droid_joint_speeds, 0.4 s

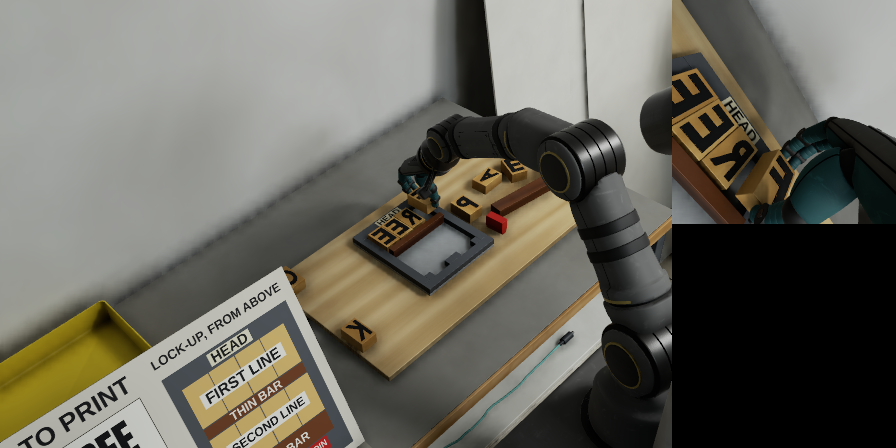R joints 13 32 1 89 -7 23 -12, 594 -125 67, -6 -21 -98, 100 0 -6, 45, tips 13 10 104, 18 67 105, 3 68 105. Torso joints 521. Base. Camera -239 719 1082, 59 -45 -67, -67 -74 -9

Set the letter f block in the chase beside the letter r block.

[-0.02, 0.06, -0.01, 0.02, -0.01, -0.07, 0.01, 0.62, 0.000, 0.000, 0.000, 0.000, 0.000, 0.000, 0.000, 0.000, 0.000, 0.000, 0.000, 0.000, 0.000]
